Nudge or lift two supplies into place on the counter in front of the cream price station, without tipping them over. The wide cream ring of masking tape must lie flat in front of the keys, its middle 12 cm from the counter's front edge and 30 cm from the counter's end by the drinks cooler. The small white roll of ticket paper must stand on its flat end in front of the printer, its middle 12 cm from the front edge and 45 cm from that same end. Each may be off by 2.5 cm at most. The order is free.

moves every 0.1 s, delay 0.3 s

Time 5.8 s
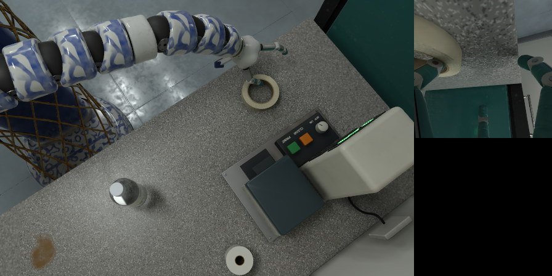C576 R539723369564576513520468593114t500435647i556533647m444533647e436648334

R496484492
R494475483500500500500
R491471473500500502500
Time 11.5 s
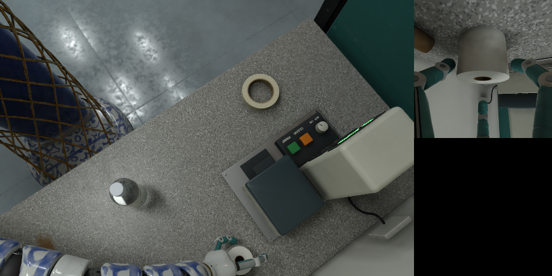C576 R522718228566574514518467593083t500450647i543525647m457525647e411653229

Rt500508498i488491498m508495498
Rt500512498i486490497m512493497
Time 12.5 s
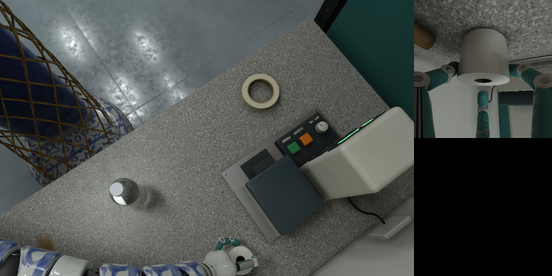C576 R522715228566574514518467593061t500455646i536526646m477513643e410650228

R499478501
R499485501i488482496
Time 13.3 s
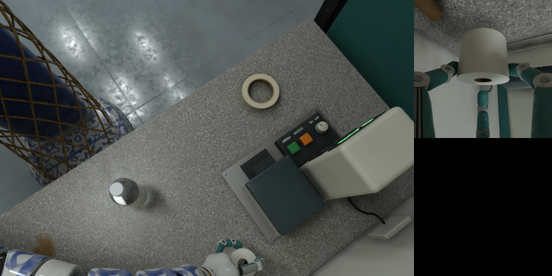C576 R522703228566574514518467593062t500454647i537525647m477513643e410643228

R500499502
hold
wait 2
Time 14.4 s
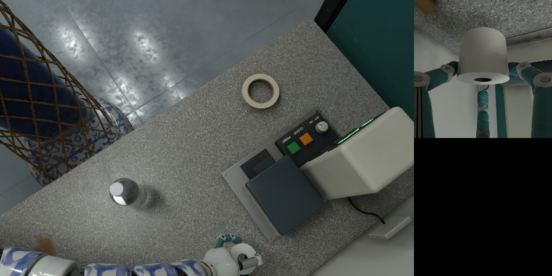C576 R521698233565574515516467593062t500454647i538524646m477513643e409640230

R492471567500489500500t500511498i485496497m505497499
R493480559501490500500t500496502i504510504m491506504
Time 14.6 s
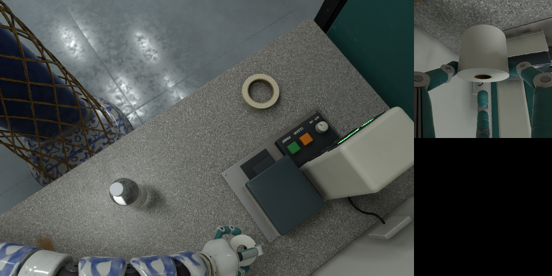C576 R520692240565574518512467594049t500463645i532514645m477513643e408638232

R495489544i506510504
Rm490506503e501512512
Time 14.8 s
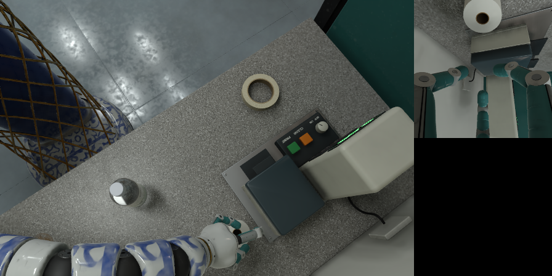C576 R519687250564574521507467594040t500469644i526508643m478513643e407636236

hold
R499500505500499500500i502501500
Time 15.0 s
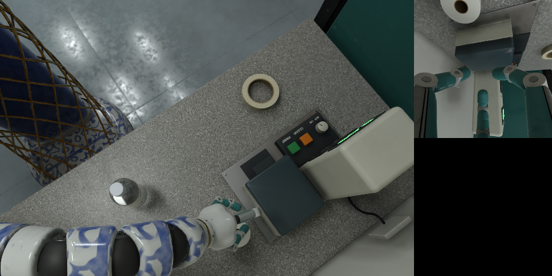C576 R518685258563574524503467594049t500466646i528516646m473516646e407635240

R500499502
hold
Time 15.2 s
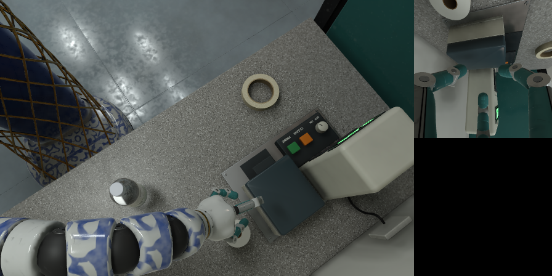C576 R517685260562574525502466594056t500463647i531518647m469518647e407637241

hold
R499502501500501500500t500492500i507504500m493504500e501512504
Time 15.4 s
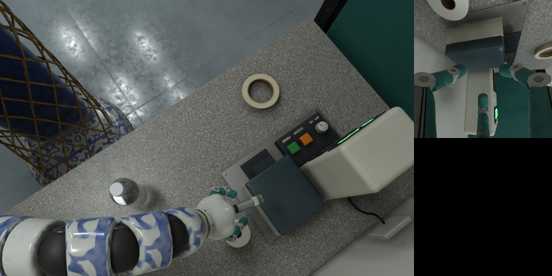C576 R517685260562574525502466594057t500463647i532518647m468518646e407638241

R498505498500502500500t500480500i517510500m482510500e500522508
R497508495500503500500t500476500i521512500m479512500e499531513
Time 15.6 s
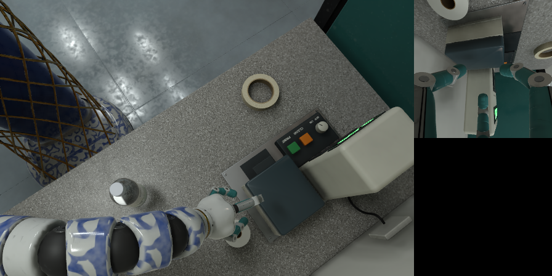C576 R517685260562574525501466594057t500463647i532518647m468518646e407638241

R495512491500504500500e497535515
R495513489500505500500e498535517
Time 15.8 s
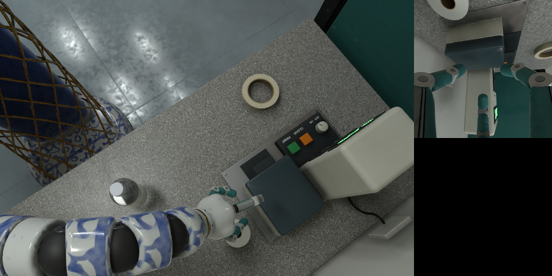C576 R517685260562574525502466594071t500456647i538522647m463522647e407640242

R494515489500506500500e498533518
R494515489499506500500e498529519
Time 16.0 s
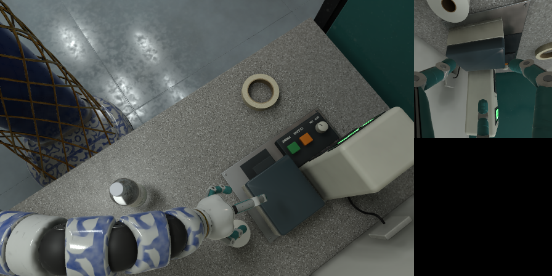C576 R517686259563574524504466594101t500440647i551529647m450529647e407645244

R495515489500506500500e498526517
R495514489499506500500e498522516
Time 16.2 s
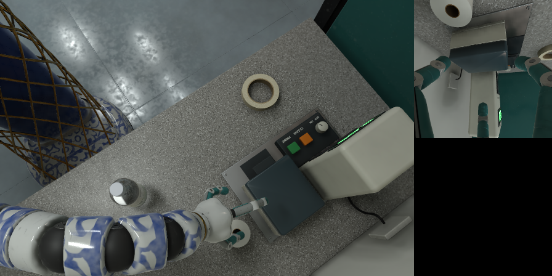C576 R516689257563574522506466594107t500438647i553531647m447531647e407650247

R495514489500506500500e499522516
R494514490500506500500e498521517
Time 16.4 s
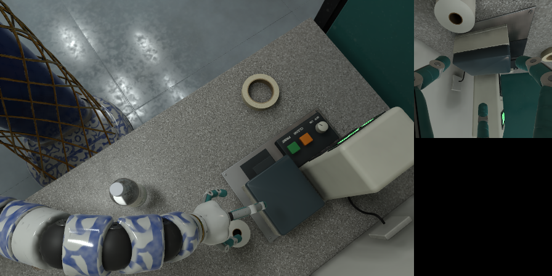C576 R515691255564574520509466594107t500438647i553531647m447531647e406655250

R494515490500506500500e499521517
R494515489500506500500e499521517
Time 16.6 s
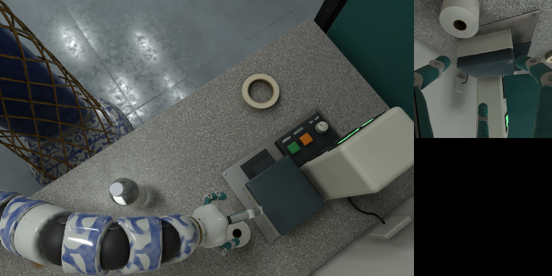C576 R515693253565574518512466593107t500438647i554531647m447531647e406658252

R495513489499506500500e502519517
R495515489499506501500e502519516
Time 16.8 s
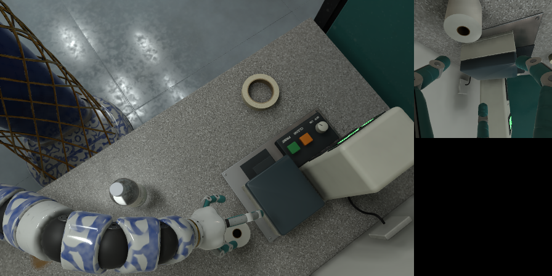C576 R514696252565574517515466593107t500438647i554531647m447531647e405661255

R495515489499506501500e502519516
R495514489499506500500e502519515
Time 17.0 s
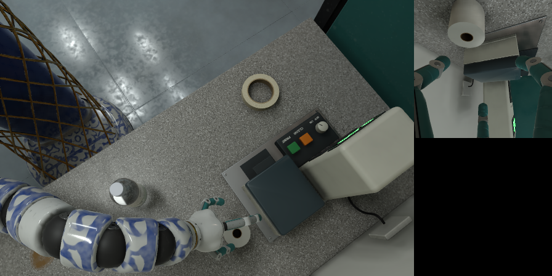C576 R513697250566574515517466592107t500438647i554531647m447531647e405664257

R494514490500506500500e501519514
R494514490500506500500e502519512
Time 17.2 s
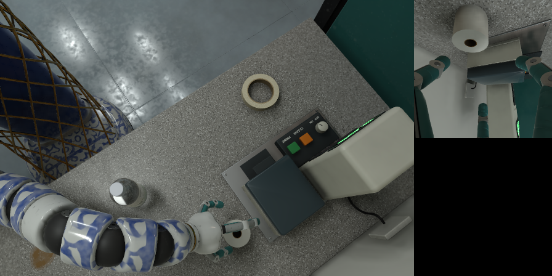C576 R512700248566574513520466592107t500438647i554531647m447531647e406667260

R495512491500505500500e502517509
R497510494499504500500
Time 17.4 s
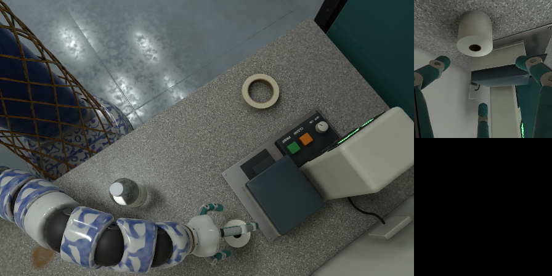C576 R512702246566574511523466591107t500438647i554531647m447531647e406670262

R498506496
hold
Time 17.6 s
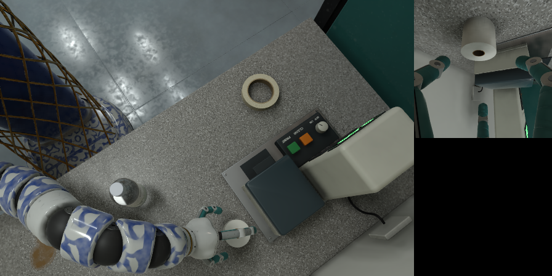C576 R511704244567574509526466590107t500438647i554531647m447531647e406673264

hold
hold
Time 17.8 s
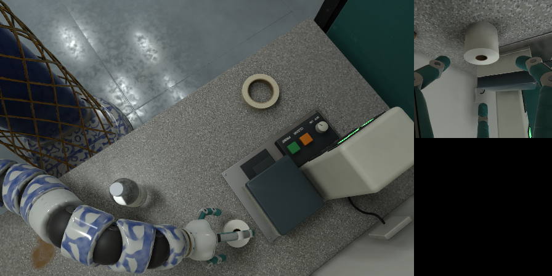C576 R510706243567574508527466590107t500438647i554531647m447531647e406674265

hold
hold
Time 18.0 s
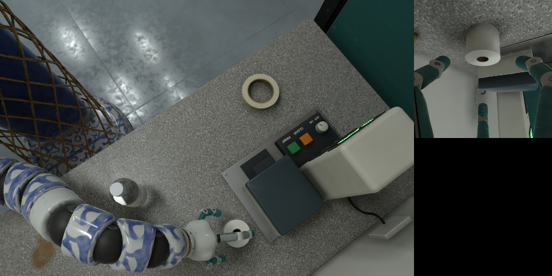C576 R510706243567574507528467590107t500438647i554531647m447531647e406675265

R503503501t500506500i496498500m505497500
R507508502
R512515502501500500500i496498500
R516520502t500501500
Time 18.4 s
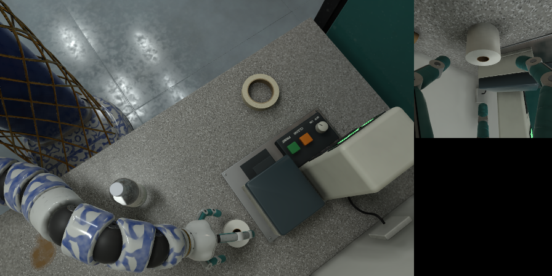C576 R511706243567574507528467590106t500439647i553531647m447530646e406675265

R517523502t500504500i494496500m506496500
R516523503t500498500i498499500m502499500
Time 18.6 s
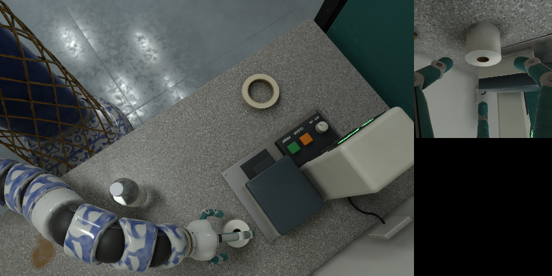C576 R512707243567574507528467590098t500443647i550529647m451528646e407675264

R514519503500500500500t500503500i492496500m507496500
R512517504t500499500i501501500m498502500
